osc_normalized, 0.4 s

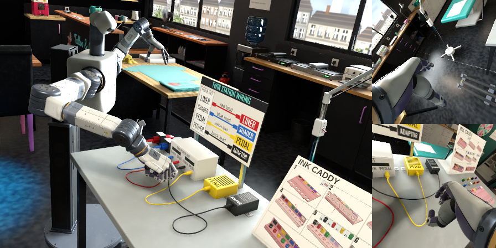R 459 -611 99, 9 23 -97, 99 -15 5, 23, tips 17 20 106, 16 73 108, 6 44 74, -10 40 66, -22 39 60. L 300 360 322, 0 0 -100, -100 0 0, 96, tips 15 12 123, 21 -106 124, 4 -106 125, -13 -107 122, -28 -104 102. Base. Camera 536 -1699 726, -1 94 -35, 99 5 11

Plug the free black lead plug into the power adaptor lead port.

[-0.409, 0.044, 0.071, 0.003, 0.050, 0.412, 0.51, 0.000, 0.000, 0.000, 0.000, 0.006, -0.006, 0.000, 0.000, 0.000, 0.000, 0.000, 0.000, 0.000, 0.000, 0.000, 0.000, 0.000, 0.000, 0.000, 0.000, 0.000, -1.00, 0.000, 0.000, 0.000, 0.000, 0.000, 0.000, 0.000, 0.000, 0.000, 0.000, 0.000, 0.000, 0.000, 0.000, 0.000, 0.000, 0.000, 0.000]
